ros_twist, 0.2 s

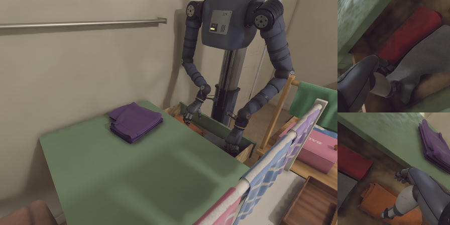R 264 23 777, -7 3 -100, 99 -7 -7, 91, tips 15 -6 124, 21 100 125, 4 100 125, -13 100 122, -27 100 104. L 223 298 715, -26 8 -96, -96 0 26, 16, tips 16 -35 123, 21 -65 125, 4 -66 125, -13 -63 122, -28 -64 110. Base. Camera 1039 646 1441, -56 -64 -53, -76 65 3

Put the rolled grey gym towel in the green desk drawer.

right_twist: {linear: {x: 0.000, y: 0.000, z: 0.000}, angular: {x: 0.00, y: 0.00, z: 0.00}}
right_gripper: {position: 0.091}
right_thumb: {thumb_x: 0.000, thumb_y: 0.000, thumb_z: 0.000}
right_index: {index_x: 0.000, index_y: 0.000, index_z: 0.000}
right_middle: {middle_x: 0.000, middle_y: 0.000, middle_z: 0.000}
right_ring: {ring_x: 0.000, ring_y: 0.000, ring_z: 0.000}
right_little: {little_x: 0.000, little_y: 0.000, little_z: 0.000}
left_twist: {linear: {x: 0.023, y: -0.006, z: 0.067}, angular: {x: 0.07, y: -0.13, z: -0.04}}
left_gripper: {position: 0.000}
left_thumb: {thumb_x: 0.000, thumb_y: 0.000, thumb_z: 0.000}
left_index: {index_x: 0.000, index_y: 0.000, index_z: 0.000}
left_middle: {middle_x: 0.000, middle_y: 0.000, middle_z: 0.000}
left_ring: {ring_x: 0.005, ring_y: 0.004, ring_z: -0.001}
left_little: {little_x: 0.000, little_y: 0.000, little_z: 0.000}
cmd_vel: {linear: {x: 0.000, y: 0.000}, angular: {z: 0.00}}
